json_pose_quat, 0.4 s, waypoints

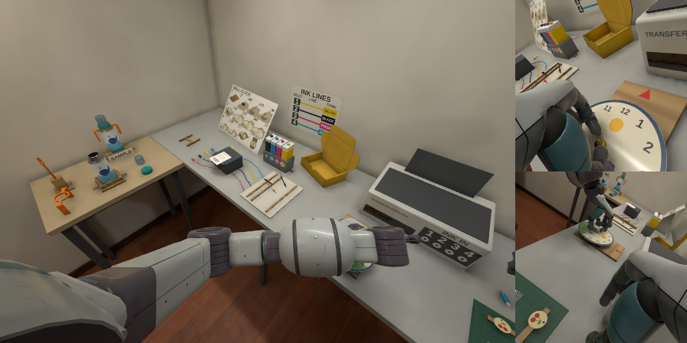R 654 -558 137, -11 4 -99, 18 98 2, 27, tips 22 25 153, 22 90 155, 9 54 93. L 626 -117 39, 7 -10 -99, -77 -64 1, 8, tips 25 -38 134, 26 -78 135, 9 -54 93. Base. Camera 150 33 718, 69 29 -66, 39 -92 0
{"right": {"position": [0.654, -0.558, 0.137], "rotation": [0.058, -0.088, -0.994, -0.013], "gripper": 0.027, "thumb": [0.022, 0.025, 0.153], "index": [0.022, 0.090, 0.155], "middle": [0.009, 0.054, 0.093]}, "left": {"position": [0.626, -0.117, 0.039], "rotation": [0.031, 0.905, -0.421, 0.053], "gripper": 0.008, "thumb": [0.025, -0.038, 0.134], "index": [0.026, -0.078, 0.135], "middle": [0.009, -0.054, 0.093]}, "base": [0.000, 0.000, 0.000]}

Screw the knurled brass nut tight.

{"right": {"position": [0.654, -0.558, 0.138], "rotation": [0.058, -0.095, -0.994, -0.014], "index": [0.022, 0.091, 0.155]}, "left": {"rotation": [0.029, 0.905, -0.421, 0.053], "gripper": 0.003, "thumb": [0.024, -0.042, 0.134], "index": [0.027, -0.074, 0.135], "middle": [0.009, -0.054, 0.092]}}
